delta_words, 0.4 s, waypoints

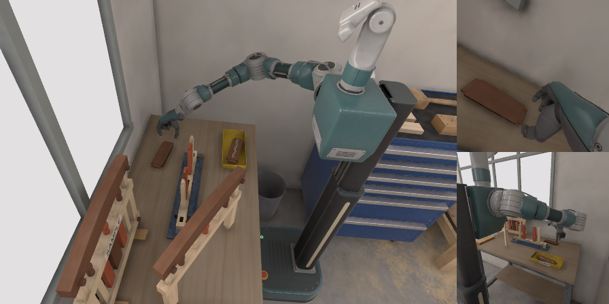R -194 893 1000, -2 100 -9, -98 0 19, 36, tips 14 11 124, 15 82 125, 6 44 74, -10 40 66, -21 39 60. Base. Camera 951, 6 70 71, 100 -9 0

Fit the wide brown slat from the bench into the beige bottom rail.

R right 1 down 42 near 4 cw 1 close 1t500500500i500500500m500500500r500500499l500500499 B500500500
